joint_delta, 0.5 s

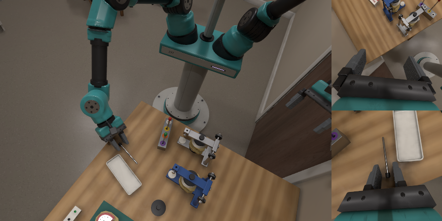R joints 11 57 87 -127 -32 -124, 786 -167 22, 31 64 -70, 90 -43 1, 30. L joints 6 13 103 10 34 108, 597 366 305, 51 -33 -80, -75 -63 -21, 94. Camera 1040 14 760, -54 -8 -84, -33 94 12

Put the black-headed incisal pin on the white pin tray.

R500500500500500500470
